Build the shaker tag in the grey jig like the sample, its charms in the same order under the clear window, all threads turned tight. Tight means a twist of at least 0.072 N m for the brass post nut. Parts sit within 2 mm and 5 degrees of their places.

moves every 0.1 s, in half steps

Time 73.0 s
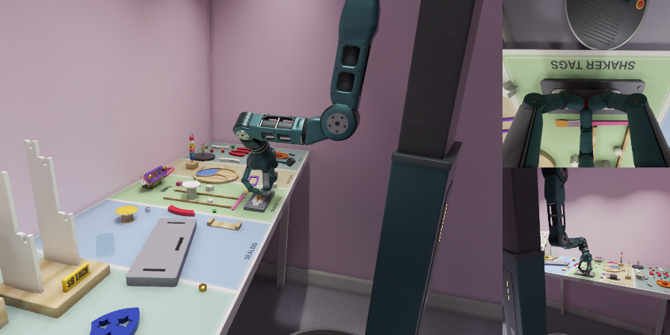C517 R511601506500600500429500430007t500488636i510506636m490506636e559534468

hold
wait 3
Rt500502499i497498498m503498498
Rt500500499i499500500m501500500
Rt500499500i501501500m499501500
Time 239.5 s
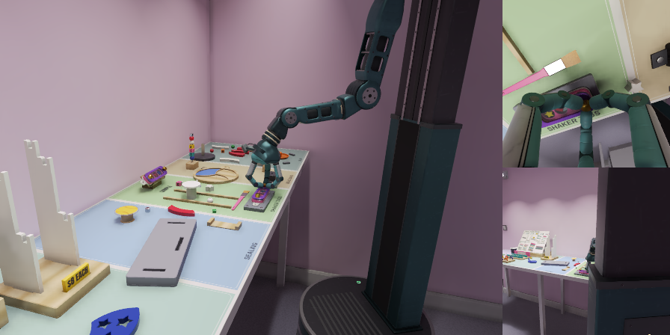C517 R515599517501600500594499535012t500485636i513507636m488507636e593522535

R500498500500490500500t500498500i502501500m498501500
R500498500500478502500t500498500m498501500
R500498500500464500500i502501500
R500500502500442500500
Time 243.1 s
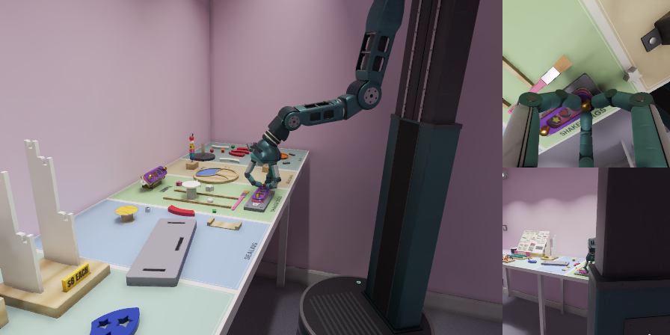C517 R515599517500600500599500510019t500482637i515509637m485509637e594522535

hold
Rt500505500i495497500m504497500
R500502500500502500500
R500502500500506500500t500505500m505497500
R502502500500512500500t500499500i500500499m502499500
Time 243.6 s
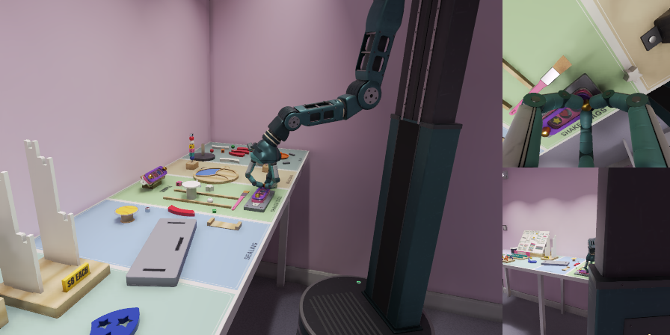C517 R515599517500600500600500507012t500486637i513507638m488507637e593522535

R502502500500526500500t500502498i496498497m503498498
R502502500500542498500t500503497i494497496m504497496
R502502498500564498500t500503498i496498498m502499497
R500502498500584500500m502499498
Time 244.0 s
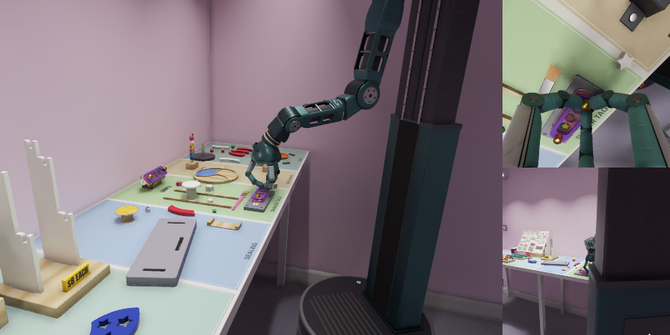C517 R515599517501600500595499470011t500485636i512507636m489506636e592522533

R500502498500598500500
R500500500500606500500i497498498m503498498
R500500498500610500500t500503498i496498498
R500502498502612500500t500504498
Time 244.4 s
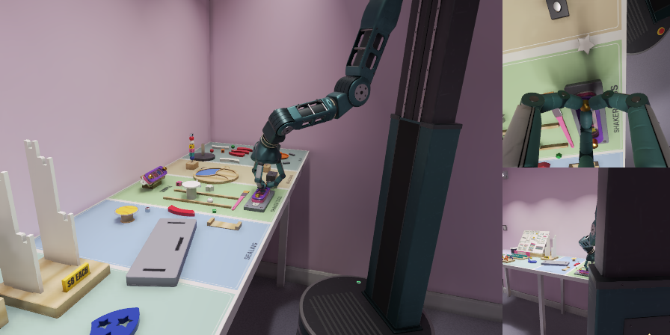C517 R515599517500600499555499417011t500485636i512507636m489506636e582520528

R500502498500612498500
R502500500500614498500
R502500500500614498500m503497498
R500500500500612498500
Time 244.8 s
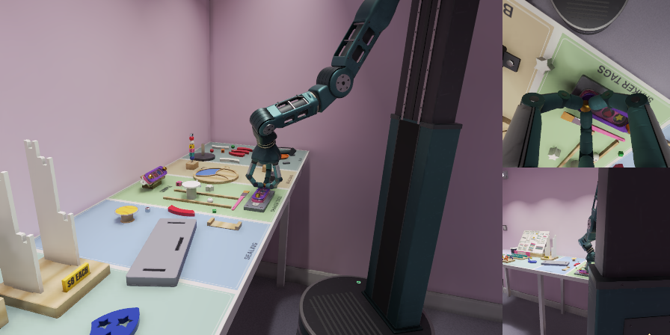C517 R515599517500600499465499406011t500485636i511507636m489507636e566513522

R500502500500612500500
R502500500500612500500
R502500500500612498500
R502500500500612498500
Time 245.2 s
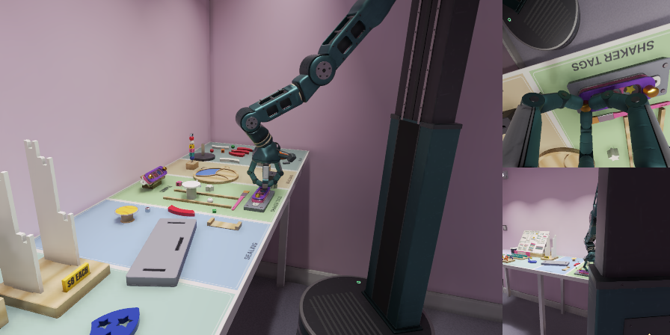C517 R515599517500600500407500462011t500485636i511507636m489507636e552504523

R502500500500612500500
R502500498498612500500
R502500498498612500500
R502502498500610500500
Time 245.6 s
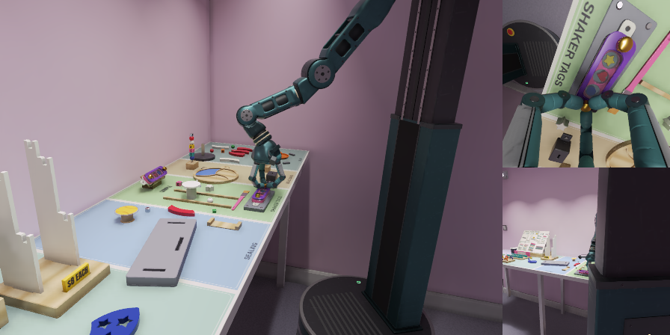C517 R515599517500600500409500543011t500486636i511507636m488507636e554507530

R502502498500612500500
R502502498500612502500i497497497m504496497
R502502498500612502500
R502500498500612502500
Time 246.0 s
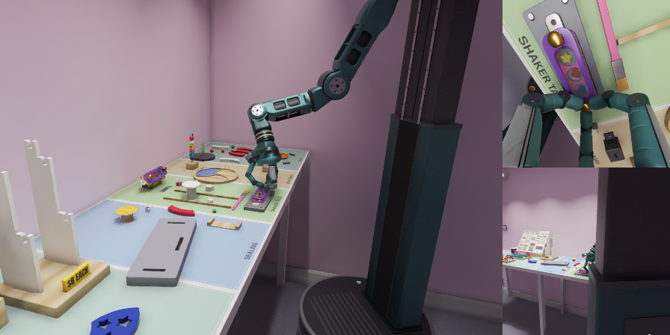C517 R515599517500600501470499595011t500486636i512507636m488507636e568515536

R502500498500612502500
R500502498500612502500
R500502498500612502500
R500500500500612502500
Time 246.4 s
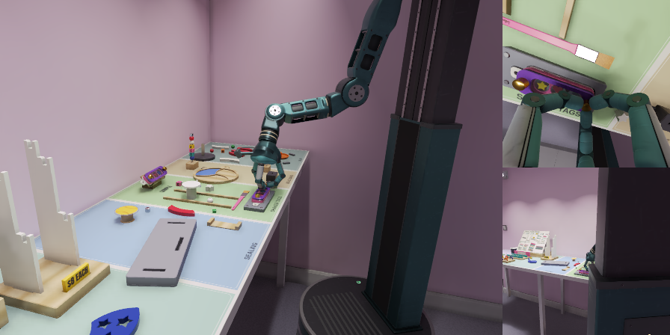C517 R515599517501600500550499587011t500486636i512507636m489506636e584521536

R500500500502604502500
R500500500502590502500
R500500500502578502500
R500500500502554502500
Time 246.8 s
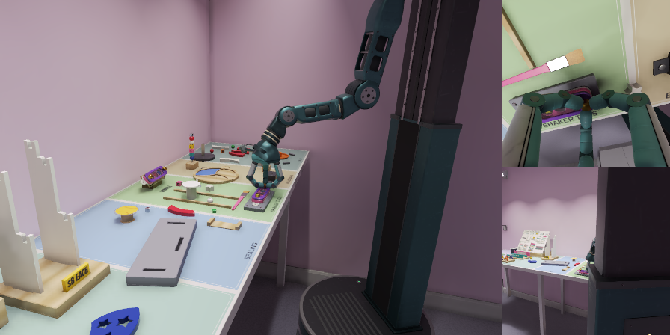C517 R515599517501600499592499540011t500486636i512507636m489506636e592522536

R498500500502524502500
Ri496496498m503497498
R500500500t500502499i497497499m502498498
Rm502498498
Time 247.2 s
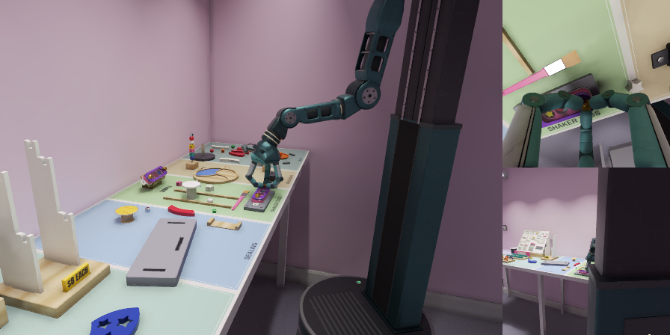C517 R515599517501600500594499535011t500486636i512507637m489506636e593522535

Rt500501499i498498499m501499499
Rt500501500i500500499m501500500
R500498500500496500500t500499500i501500500m499500500
R500498500500492500500t500499500i501501500m499501500
R500498500500484502500t500498500i502501500m498501500
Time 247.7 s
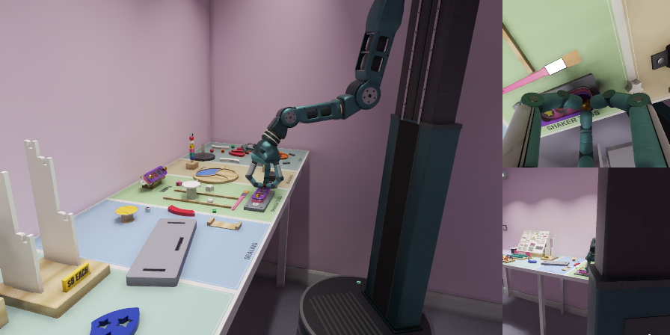C517 R515599517501600500593499537014t500484637i514508637m488507637e593522535

R500498500500468502500t500498499
R500498502500450500500
R500500502500430500500m498501500
R500500500500416500500
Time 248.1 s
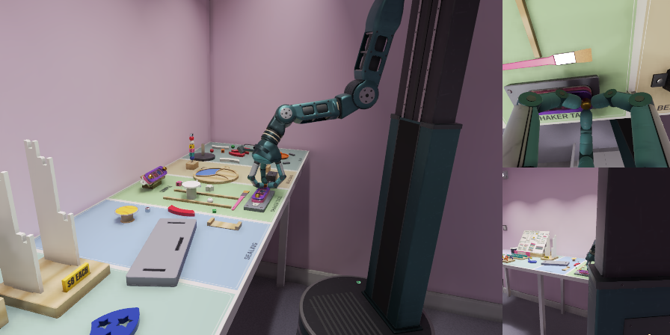C517 R515599517500600500574500567017t500482636i515509637m486508637e591522536

R498500500500402500500t500500501
R496500500500392500500
R496500502500386500500
R498500502500386500500
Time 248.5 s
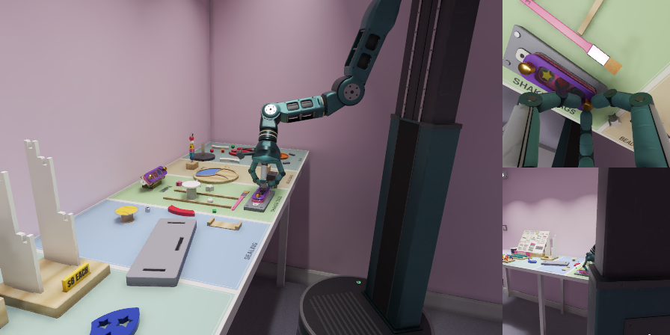C517 R515599517500600501507499600018t500482637i515509637m485509637e579519537

R500500500500386500500
R500498498500386500500
R500498500500386498500
R500500500502386498500
